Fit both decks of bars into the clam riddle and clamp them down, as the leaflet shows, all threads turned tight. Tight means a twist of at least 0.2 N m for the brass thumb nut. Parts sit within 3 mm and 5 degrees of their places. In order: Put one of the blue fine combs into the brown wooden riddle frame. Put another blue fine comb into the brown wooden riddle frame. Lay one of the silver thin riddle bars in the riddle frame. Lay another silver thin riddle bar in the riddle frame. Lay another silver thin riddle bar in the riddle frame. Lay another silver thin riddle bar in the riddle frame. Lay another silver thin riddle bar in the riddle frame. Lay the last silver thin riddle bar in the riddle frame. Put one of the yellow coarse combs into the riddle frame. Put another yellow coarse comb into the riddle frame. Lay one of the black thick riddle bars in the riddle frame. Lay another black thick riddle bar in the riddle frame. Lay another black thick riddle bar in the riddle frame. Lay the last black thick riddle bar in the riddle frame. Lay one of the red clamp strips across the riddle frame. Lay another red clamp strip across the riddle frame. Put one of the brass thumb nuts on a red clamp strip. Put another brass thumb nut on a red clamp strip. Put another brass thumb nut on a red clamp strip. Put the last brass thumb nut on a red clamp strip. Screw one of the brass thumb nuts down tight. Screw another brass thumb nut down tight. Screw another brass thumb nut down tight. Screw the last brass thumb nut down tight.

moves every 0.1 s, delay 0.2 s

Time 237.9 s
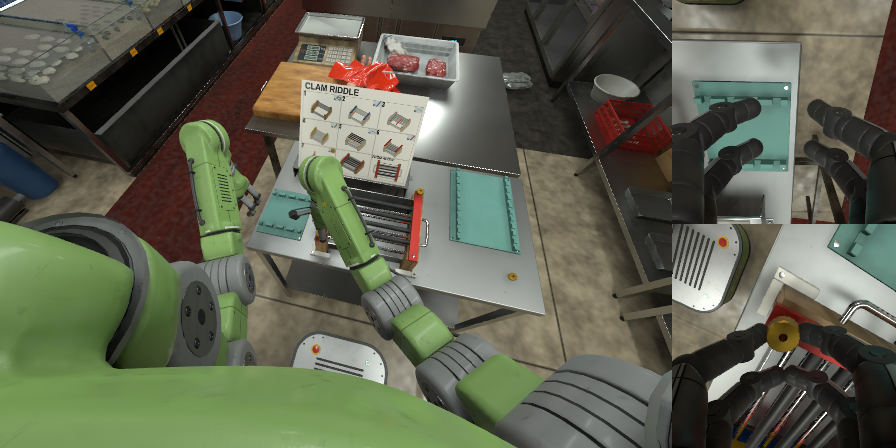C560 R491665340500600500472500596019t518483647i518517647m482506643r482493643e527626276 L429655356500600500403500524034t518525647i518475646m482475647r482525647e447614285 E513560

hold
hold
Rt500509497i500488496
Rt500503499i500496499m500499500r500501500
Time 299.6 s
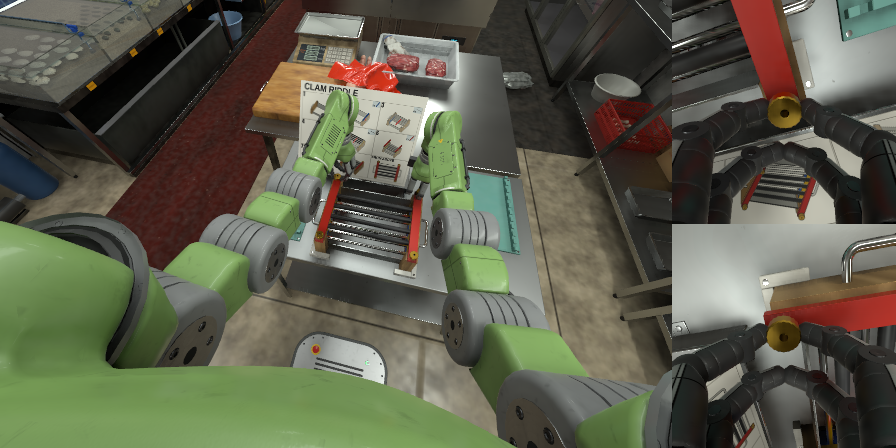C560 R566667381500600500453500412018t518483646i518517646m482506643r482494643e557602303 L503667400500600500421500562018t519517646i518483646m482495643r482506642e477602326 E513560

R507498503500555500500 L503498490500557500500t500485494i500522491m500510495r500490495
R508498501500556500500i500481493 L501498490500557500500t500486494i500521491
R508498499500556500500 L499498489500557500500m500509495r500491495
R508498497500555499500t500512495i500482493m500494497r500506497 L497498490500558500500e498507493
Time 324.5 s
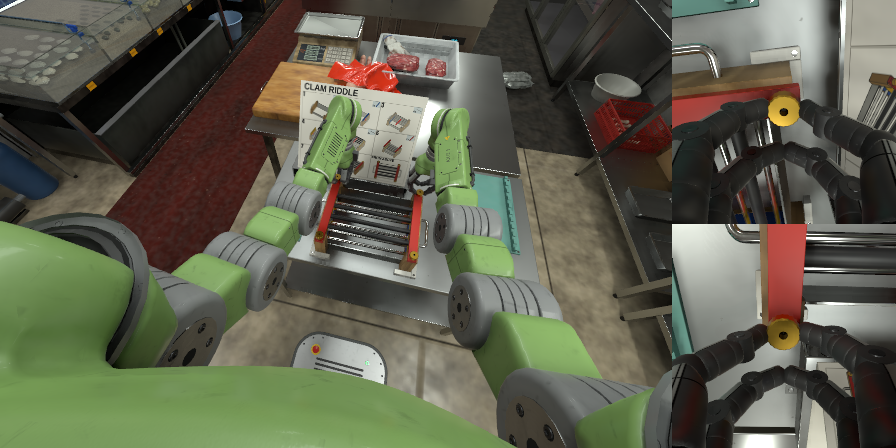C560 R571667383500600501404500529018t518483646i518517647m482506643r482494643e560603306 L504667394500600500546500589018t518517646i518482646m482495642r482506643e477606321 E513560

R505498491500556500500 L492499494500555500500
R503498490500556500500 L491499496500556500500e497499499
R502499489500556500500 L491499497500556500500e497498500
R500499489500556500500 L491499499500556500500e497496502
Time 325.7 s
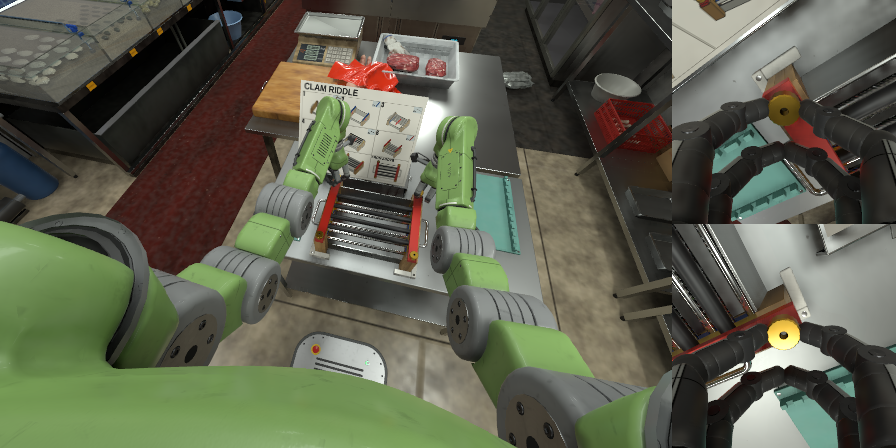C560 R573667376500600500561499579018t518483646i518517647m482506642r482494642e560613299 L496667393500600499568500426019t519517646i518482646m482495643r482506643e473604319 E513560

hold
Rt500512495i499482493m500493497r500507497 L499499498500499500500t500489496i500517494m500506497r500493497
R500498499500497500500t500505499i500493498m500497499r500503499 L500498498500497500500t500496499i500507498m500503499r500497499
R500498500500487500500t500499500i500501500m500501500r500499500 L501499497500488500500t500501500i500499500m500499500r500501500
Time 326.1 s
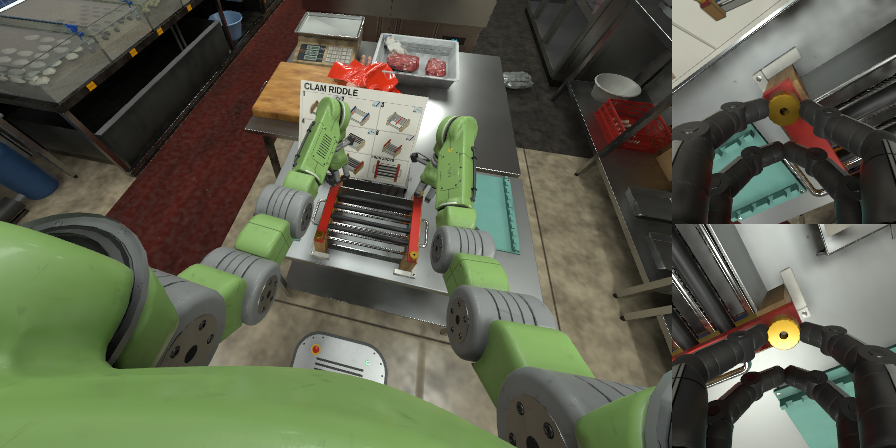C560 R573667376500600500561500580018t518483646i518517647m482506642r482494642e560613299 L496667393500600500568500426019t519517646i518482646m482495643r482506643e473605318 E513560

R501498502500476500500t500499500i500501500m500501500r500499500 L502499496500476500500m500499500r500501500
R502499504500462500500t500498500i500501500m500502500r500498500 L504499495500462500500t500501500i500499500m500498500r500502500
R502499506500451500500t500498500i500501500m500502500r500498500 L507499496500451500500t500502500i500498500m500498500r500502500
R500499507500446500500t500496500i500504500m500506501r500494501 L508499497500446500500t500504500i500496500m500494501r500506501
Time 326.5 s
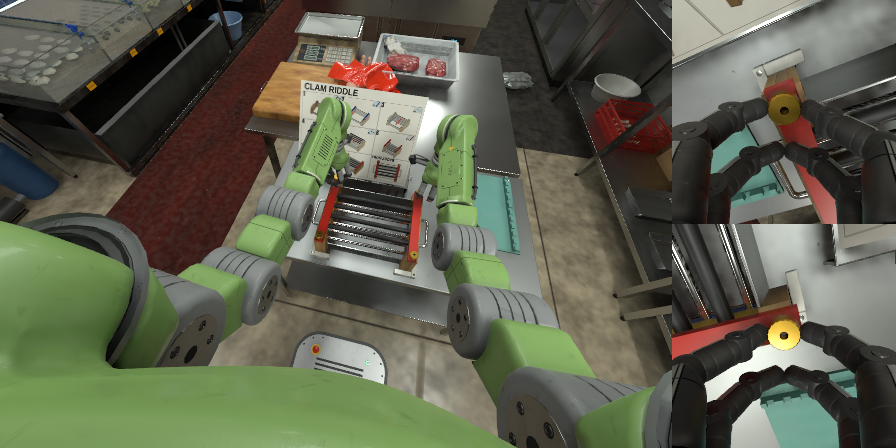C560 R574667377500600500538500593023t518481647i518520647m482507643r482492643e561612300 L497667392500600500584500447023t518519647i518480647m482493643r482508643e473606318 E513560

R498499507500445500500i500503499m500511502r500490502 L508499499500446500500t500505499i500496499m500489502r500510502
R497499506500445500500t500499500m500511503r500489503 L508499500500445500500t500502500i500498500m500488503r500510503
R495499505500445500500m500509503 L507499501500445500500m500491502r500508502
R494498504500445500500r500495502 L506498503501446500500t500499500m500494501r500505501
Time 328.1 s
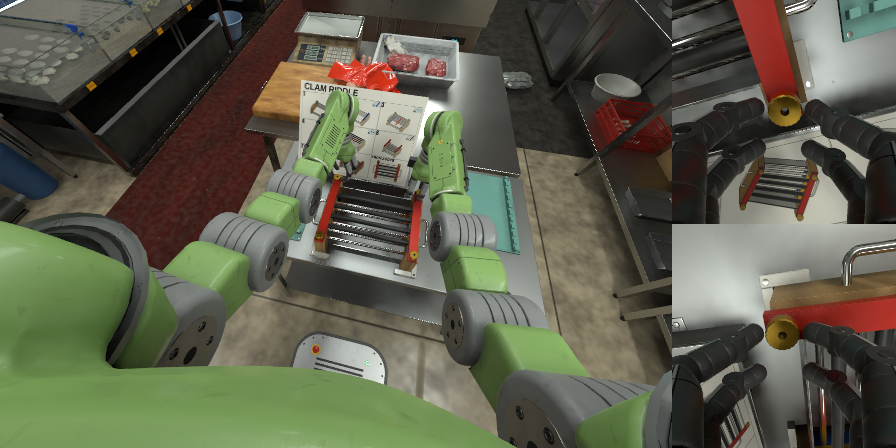C560 R565667380500600500476500403029t518477647i518523646m482523647r482477647e557604303 L502667400500600500409500542030t518523646i518477647m482477647r482523646e477603326 E513560

R502500490500445500500e501499496 L491500496500445500500
R504499491500445500500e502498497 L491499495500445500500
R506498492500445500500 L492498494501446500500
R507500493500445500500 L493499492500446500500
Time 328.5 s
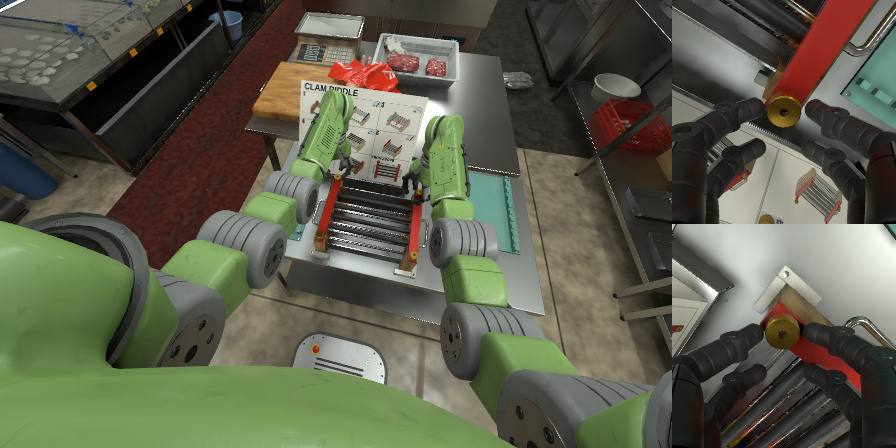C560 R566667376500600500556500417029t518477647i518523646m482523647r482477647e557604299 L498667400500600500407500462030t518523646i518477647m482477647r482523646e475604326 E513560

R508500495500447500500 L494500491500447500500
R507499497500454500500 L496499493500454500500
R505499498500464500500 L498499493500465500500
R503499499500480500500 L499499495500480500500
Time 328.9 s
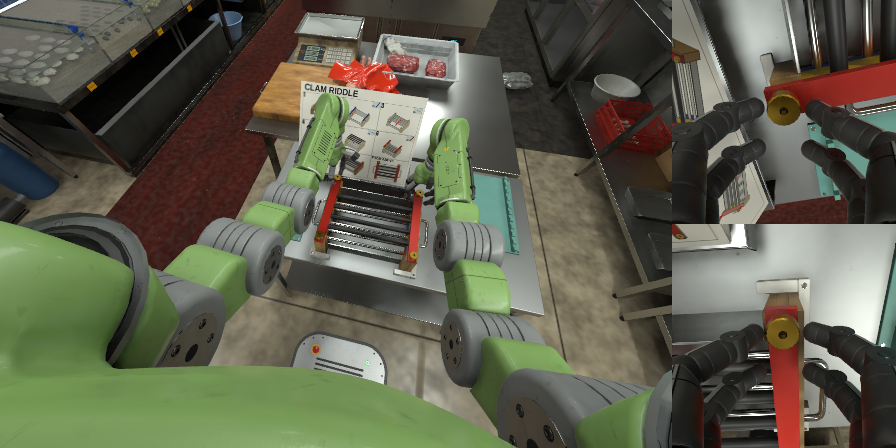C560 R569667374500600500599500490029t518477647i518523646m482523647r482477647e558603298 L495667397500600500469500405030t518523646i518477647m482477647r482523646e473610323 E513560

hold
hold
R499499498
Rt500504500i500498500m500497500r500503500 Lt500498500i500503500m500503500r500498500
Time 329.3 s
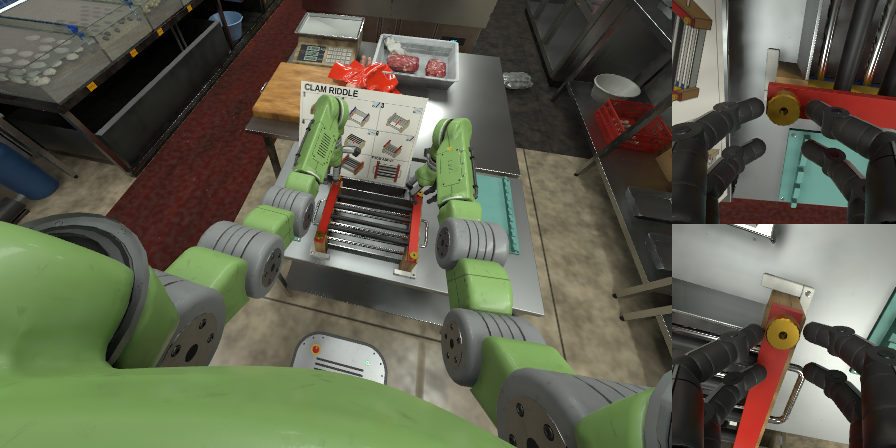C560 R570667374500600499600500507029t518477647i518523646m482523647r482477647e559602298 L495667396500600500486500401030t518523646i518477647m482477647r482523646e473611322 E513560

Rt500506500i500492500m500492500r500508500 Lt500492500i500509500m500509500r500492500
Rt500506500i500490500m500490500r500510500 Lt500496500i500502499m500502499r500498500
Rt500506500i500495500m500495500r500505500 Lt500494498i500511496m500511496r500490497
Rt500502500i500498500 Lt500485493i500525488m500522489r500478490
Rt500512495i500484493m500487494r500513494 Lt500476488i500536480m500533482r500467482
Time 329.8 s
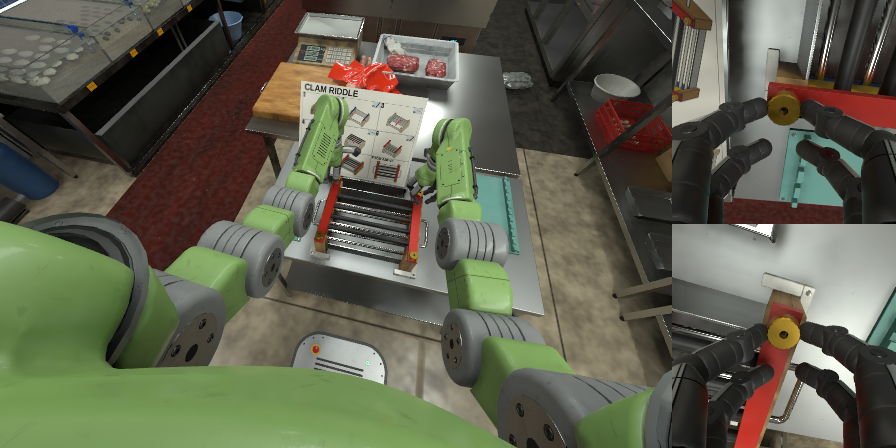C560 R570667374500600500600500507021t518482648i518519647m482515647r482485647e559602298 L495667397500600500486500401021t518518646i518481646m482484645r482517646e473611322 E513560

Rt500521490i500471486m500475487r500525487 Lt500477488i500536480
Rt500525487i500465481m500472483r500528483 Lt500475488i500537480r500477487
R500498498501502500500t500523488i500466482m500479488r500521488 L500498499500502500500m500522488
R498498498501513500500m500480489r500520489 L500498501500513500500
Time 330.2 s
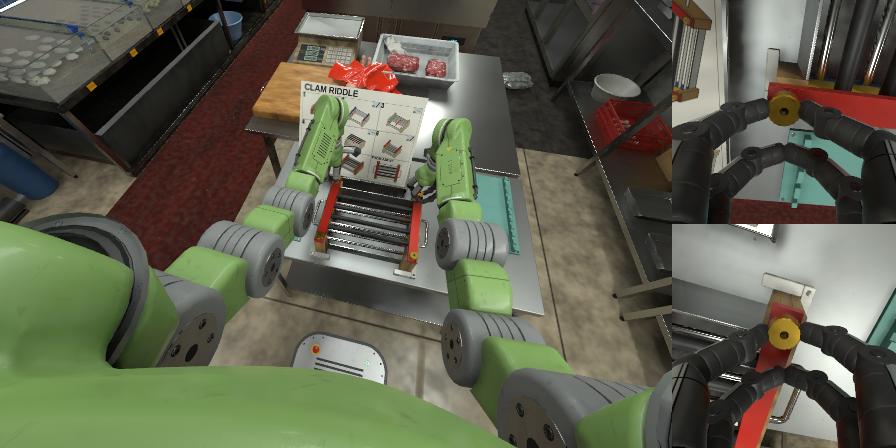C560 R570667374500600499600500507018t518484647i518518647m482505642r482495642e559602297 L495668396500600500486500401018t519517645i518483646m482496640r482506641e473611322 E513560

R496498499500527500500 L501498502500527500500m500522487
R494498500500540500500t501523488m500479488r500521488 L502498504500540500500
R493498501500549500500 L504498505500549500500
R493499503500553500500 L505498504501552500500
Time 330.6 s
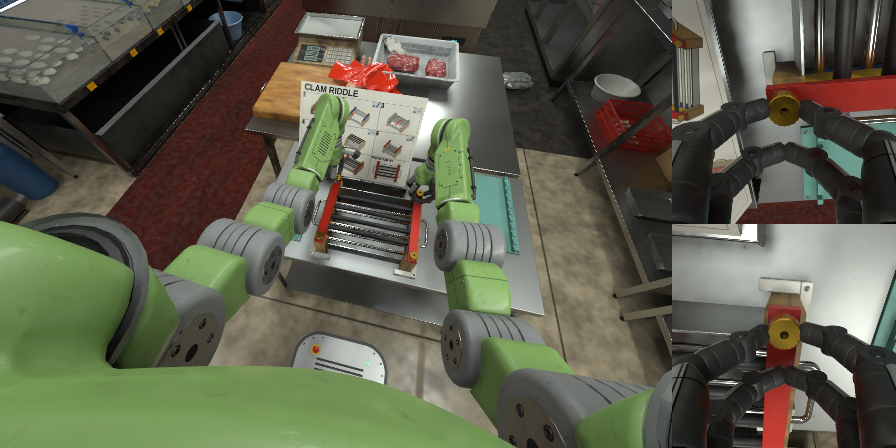C560 R569668374500600500598500479018t518484647i518517647m482505642r482495642e558603297 L496668398500600500459499409018t519517645i518483646m482496641r482506642e473609323 E513560

R494499504500554499500 L506498503501553499500
R495498505501554499500 L507498501500553500500
R497498506501554500500t500524488i500465481r500521487 L508498500500553500500
R499498506500554500500m500478487r500522487 L508498498500553500500
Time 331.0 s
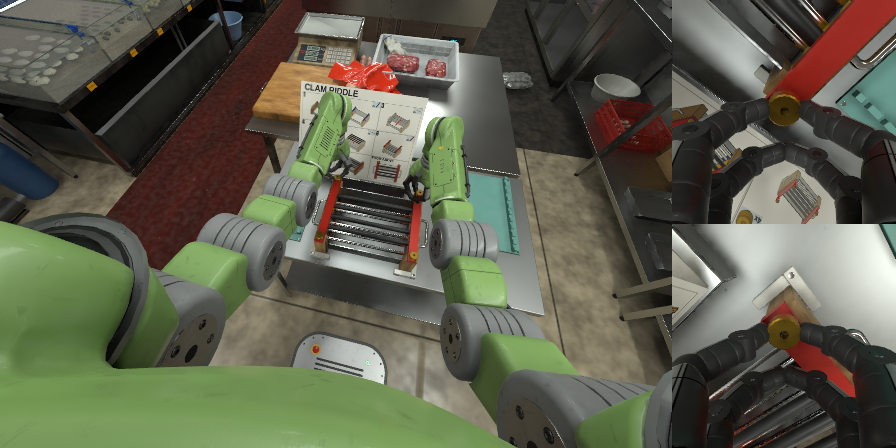C560 R566668376500600499554499416018t519484646i518517647m482505642r482495642e557605299 L498668400500600500407500464018t519517645i518483646m482496641r482506642e475605325 E513560

R500498506500555500500 L508498496500554500500
R502498506501555500500 L507498495500554500500
R503498505501554500500 L506497493500553500500
R505498504500554500500 L505497492501553500500
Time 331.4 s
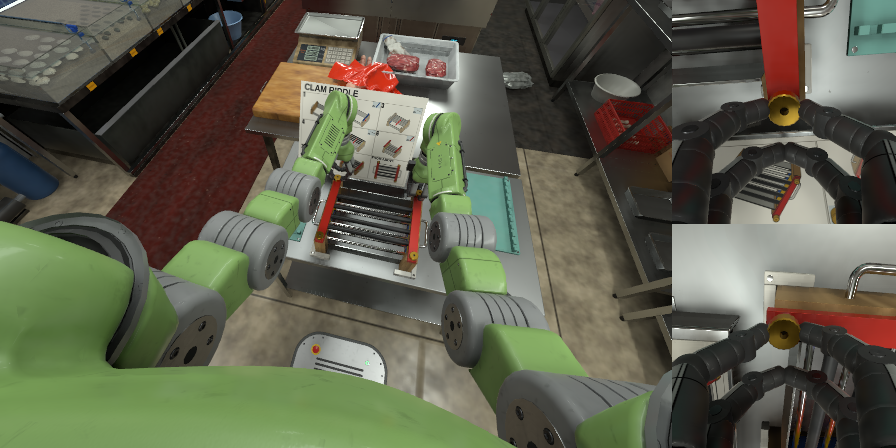C560 R565668380500600499476499403017t518484646i518517647m482505642r482495642e557604302 L502668400500600500409500542018t519517645i518483646m482496641r482506642e477602326 E513560

R506498503500554500500 L504498491500553500500
R507498501500554500500 L503498490500553500500
R507498500500554500500 L501498490500554500500
R507498498500554500500 L499498490500554500500
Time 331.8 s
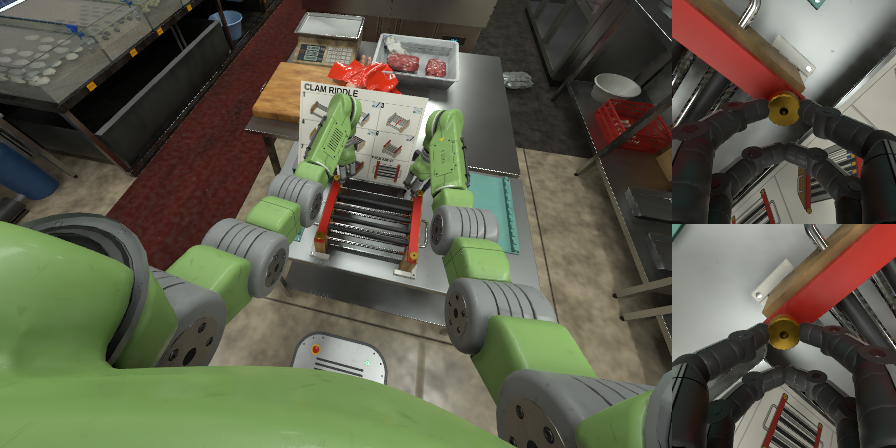C560 R567668383500600500413499450017t518484646i518517647m482505642r482495642e558603305 L504668397500600500467500594018t519516645i518483646m482496641r482506642e478604324 E513560

R507498497500553500500 L498497490500552500500
R506498496500545500500 L497497491500544500500
R504498495500534500500 L496498493500534500500
R502498496500520500500 L497498496500519500500
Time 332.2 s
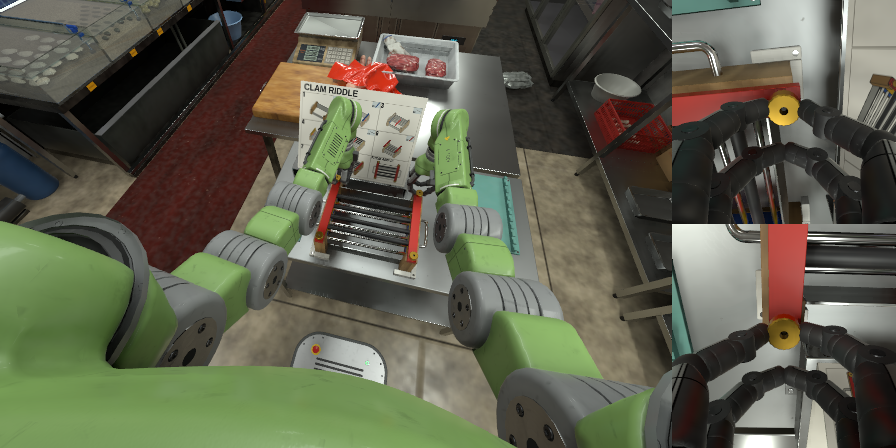C560 R571668383499600500404499527017t518484646i518517647m482505642r482495642e559603306 L504668394500600500543500591018t519516645i518483646m482496641r482506642e477606321 E513560

hold
L499498498500501500500
hold
hold
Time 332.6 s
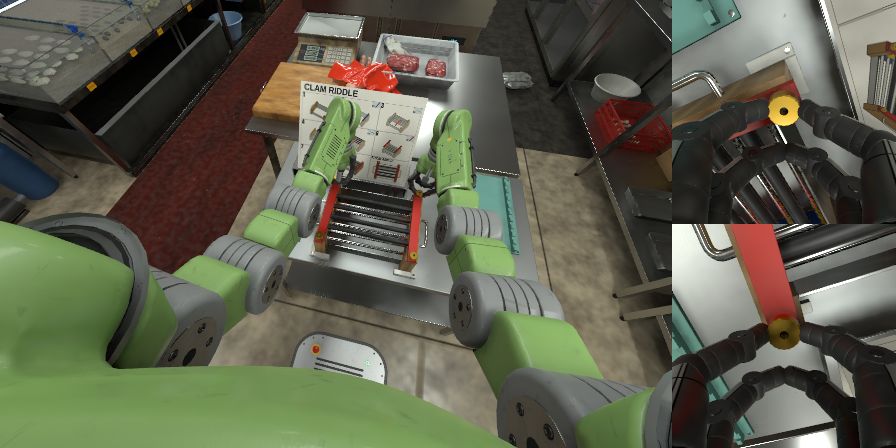C560 R572668383499600500413499549017t518484646i518517647m482505642r482495642e560604305 L503668393500600499563500578018t519516645i518483646m482496641r482506642e476607320 E513560

hold
hold
L499497498
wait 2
R500498497500508500500 L498497497501508500500
R501498496500516500500 L497497496501515500500e499503500
R501498495500519500500 L497497496500518500500e499501500
R501498495500519500500 L497497496500518500500e500500501
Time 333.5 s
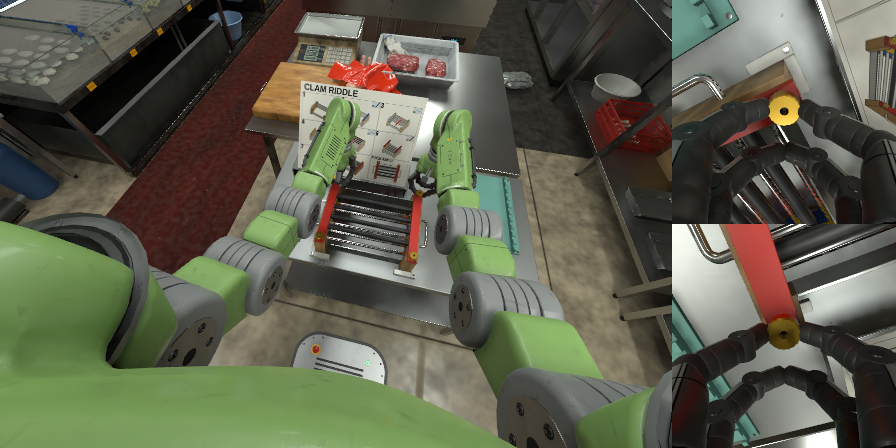C560 R572668382499600500417500556017t518484646i518517647m482505642r482495642e560604305 L503667392500600500569500573018t519517646i518483646m482496641r482506642e476607320 E513560

R501498495500520500500 L496497497500518500500
R501498495500520500500 L496497497501518500500
R500498495500519500500 L496497497501518500500
R500498495500519500500 L496497497500518500500
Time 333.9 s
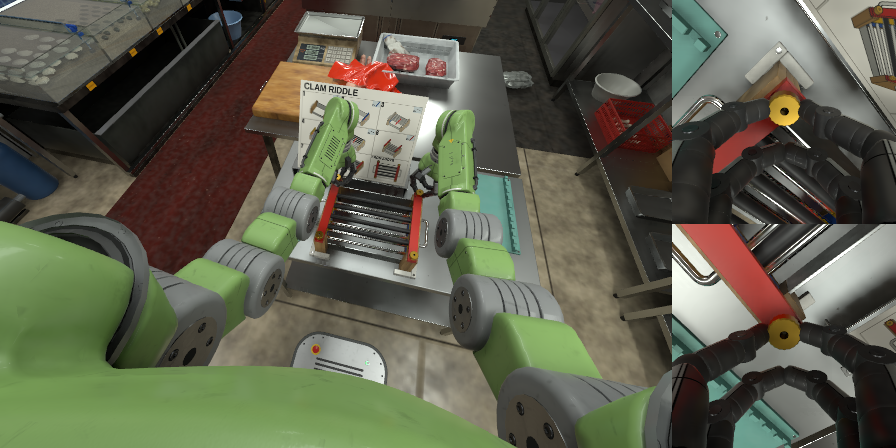C560 R573667381499600500437499577018t518484646i518517647m482505642r482495642e561605304 L502667392500600499586500551018t519517646i518483646m482496641r482506642e475608319 E513560

R500498495500519500500 L496497497500518500500
R500498495500519500500 L496497497501518500500
R500498495500519500500 L496497498501518500500
R500498495500519500500 L496497498500518500500
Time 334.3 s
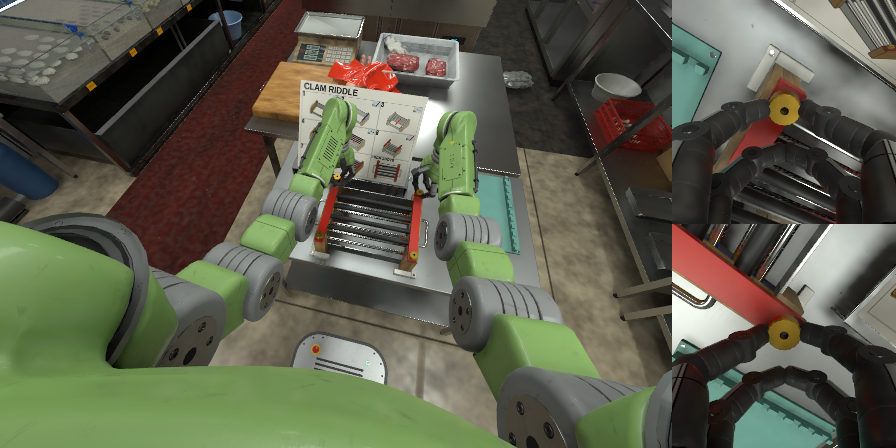C560 R574667380499600500461500592018t518484646i518517647m482505642r482495642e561607303 L501667391500600499596500526018t519517646i518483646m482496641r482506642e475608318 E513560

R499498495500519500500i501465480 L496497498500518500500
R499498495500519500500 L496497498501518500500
R499498495500519500500 L496497499501518500500
R499498495500519500500 L496497499501517500500
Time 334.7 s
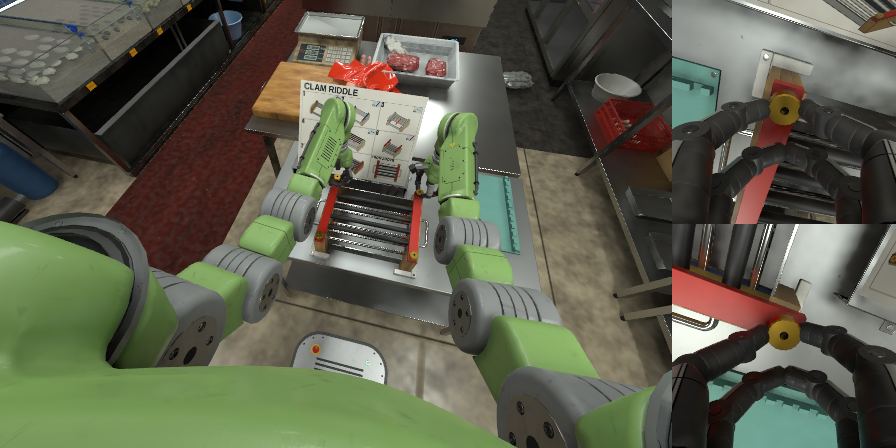C560 R574667379500600500488500599018t518484646i518517646m482505642r482495642e561609302 L500667391500600499600500499018t519517646i518483646m482496641r482506642e474608318 E513560

R499498496500515500500 L497497499501513500500
R499498497500509500500 L498497499500509500500
R499498497500507500500 L498497499500507500500
R499498497500507500500 L498497499501506500500
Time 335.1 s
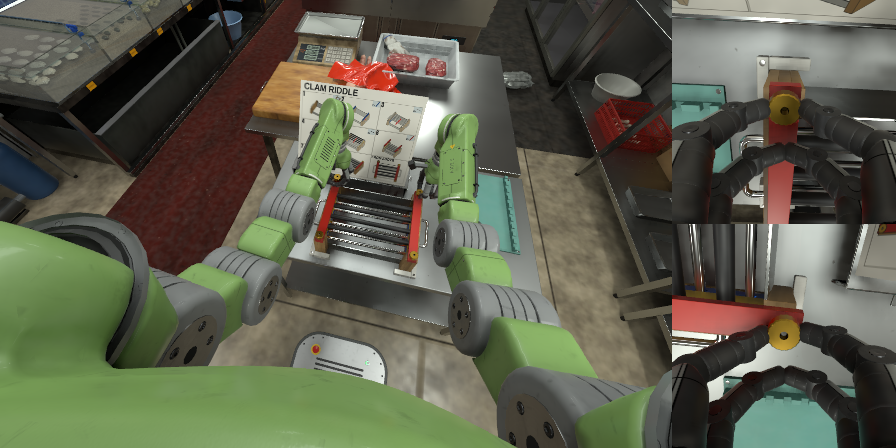C560 R574667378500600500511500599018t517484646i518517646m482505642r482495642e561610301 L499667391500600500597500478018t519517646i518483646m482496641r482506642e474607317 E513560

R499499498500499500500 L499499498500499500500
Lt499474487i501536480r500477486
Li501536480
Li501536480
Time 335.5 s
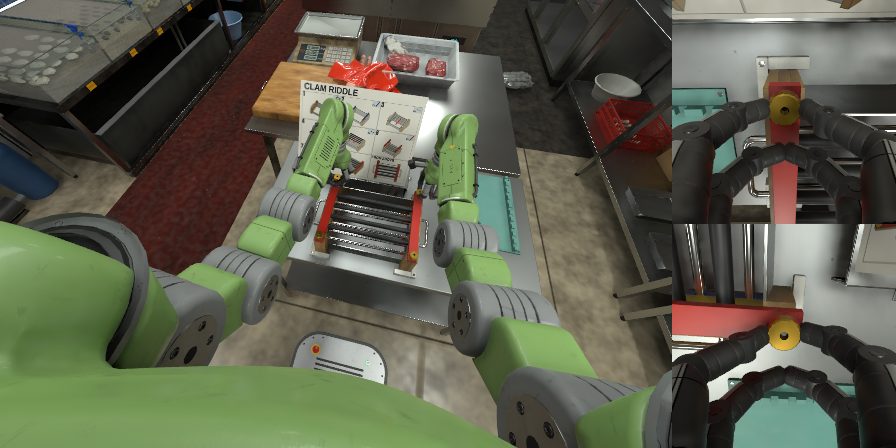C560 R574667378500600500513500599018t517484646i518517646m482505642r482495642e561610301 L498667391500600499597500475018t519517646i518483646m482496641r482506642e474607318 E513560

Li502536480
L499498498500501500500i502536480
R499498497500505500500 L498498499501505500500i502536480
R499498497500509500500 L498498499501510500500i502536480
R499498497500509500500 L497498499501513500500i502536480
R499498497500507500500 L497498499501513500500i502536480
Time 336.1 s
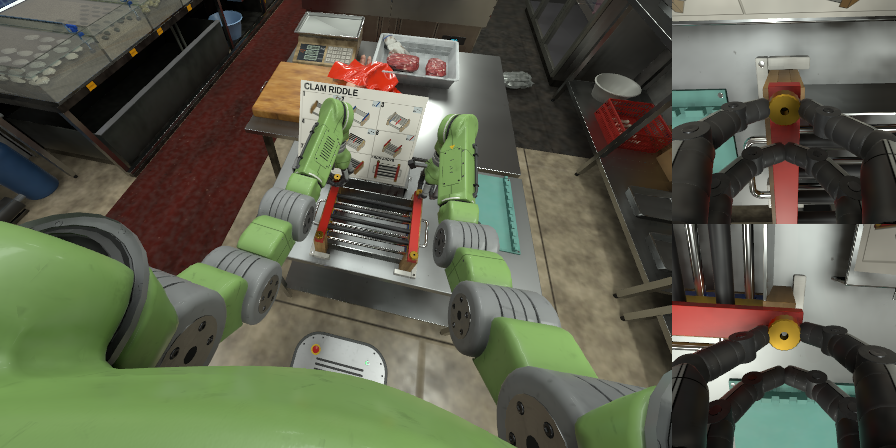C560 R574667378500600500517500598018t517484646i518518646m482505642r482495642e561610301 L498667391500600500596500470018t519517646i518483646m482496641r482506642e474607318 E513560

L498498500500511500500i502536480
L498498500500509499500i502536480
R499498498500502500500 Li502536480
L499498499501502500500i502536480
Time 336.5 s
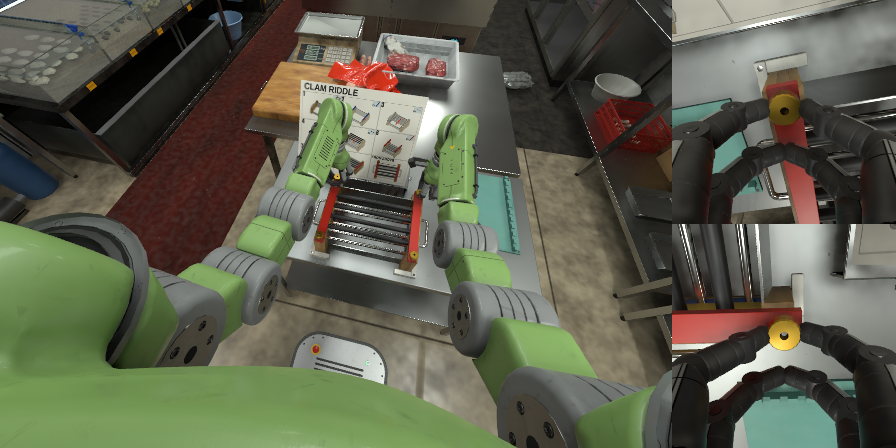C560 R574667378500600500524500597018t517484646i518518646m482505642r482495642e561610301 L498667392500600499589500455018t520517646i518483646m482496641r482506642e473606318 E513560

Li502536480
Li502536480
Rt501519492i499472487m500483491r500517491 Lt499480491i502529487m500517491r500482490
Rt501506498i500490497m500494498r500506498 Lt500493497i501510496m500506497r500493497
R500497498t500499500i500501500m500501500r500499500 Lt500501500i500499500m500499500r500501500
Rt500499500 Lt500501500r500501500
